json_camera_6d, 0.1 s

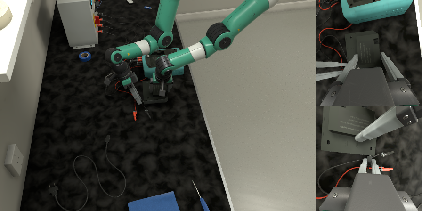R -89 -25 1441, 39 74 55, 9 56 -82, 14. L 8 -72 1451, -8 35 93, 100 -2 9, 70. Base. Camera 1074, -4 -67 -74
{"right": {"position": [-0.089, -0.025, 1.441], "rotation": [0.916, -0.371, -0.154, 0.088, 0.560, -0.824], "gripper": 0.014}, "left": {"position": [0.008, -0.072, 1.451], "rotation": [-0.053, -0.935, 0.350, 0.996, -0.022, 0.091], "gripper": 0.070}, "base": [0.000, 0.000, 0.000]}

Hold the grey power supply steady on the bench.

{"right": {"position": [-0.084, -0.025, 1.441], "rotation": [0.915, -0.373, -0.155, 0.089, 0.561, -0.823], "gripper": 0.000}, "left": {"position": [0.008, -0.072, 1.451], "rotation": [-0.052, -0.935, 0.351, 0.996, -0.021, 0.092], "gripper": 0.052}, "base": [0.000, 0.000, 0.000]}
